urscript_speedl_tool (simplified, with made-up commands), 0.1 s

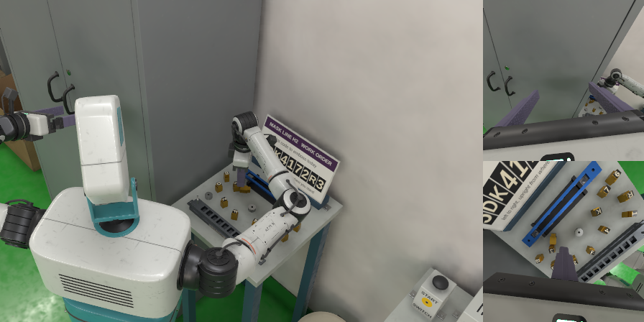R 64 1325 1189, 0 100 0, -14 0 -99, 0. L -404 1001 1134, 57 37 73, 82 -34 -47, 128. Base. Camera 1405, 4 72 70, 100 -5 0

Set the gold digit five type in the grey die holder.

right: speedl(in_tool([0.025, -0.089, 0.036, -0.01, -0.01, -0.19]), a=5)
right: rq_move(197)
left: speedl(in_tool([0.000, 0.000, 0.000, 0.00, 0.00, 0.00]), a=5)
left: rq_move(0)
set_base([0.000, 0.000, 0.00])
